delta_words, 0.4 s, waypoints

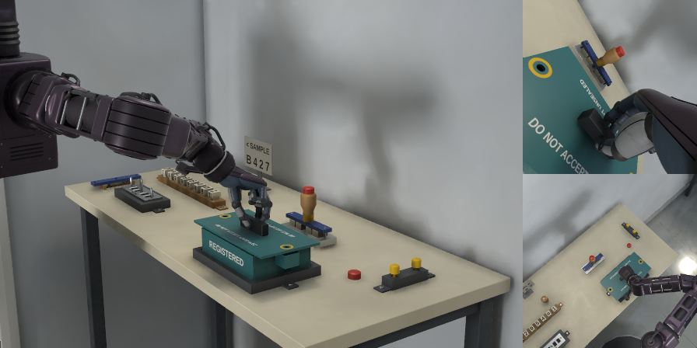R -19 491 1423, 22 95 -22, 82 -6 57, 11, tips 13 28 105, 20 52 105, 5 52 105, -9 36 47, -18 35 43. Base. Camera 585, 0 27 96, 100 1 0

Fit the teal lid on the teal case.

R down 3 tipaway 0 close 11t501500500i500500501m500499500r500499500l500500500
